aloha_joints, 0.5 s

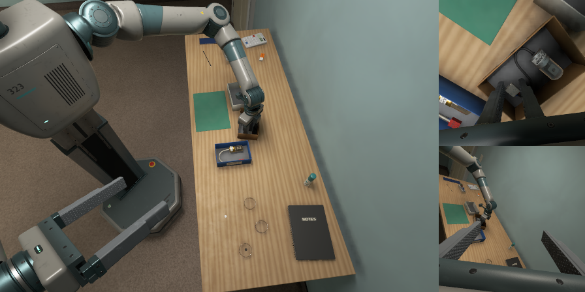R joints 60 25 -18 105 -78 84 -47, 596 -55 1448, 5 95 -32, 90 10 42, 128. L joints 47 68 -78 91 -108 63 -157, 500 525 871, 0 0 -100, 5 100 0, 30. Torso joints 906. Camera 798 -63 1864, -32 38 -87, 78 62 -1
[0.818, 1.180, -1.353, 1.585, -1.879, 1.095, -2.741, 0.24, 1.053, 0.444, -0.306, 1.828, -1.363, 1.474, -0.818, 1.00, 0.906]

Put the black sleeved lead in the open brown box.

[0.838, 1.275, -1.314, 1.753, -1.879, 1.163, -2.480, 0.24, 1.052, 0.445, -0.306, 1.829, -1.363, 1.474, -0.818, 1.00, 0.906]
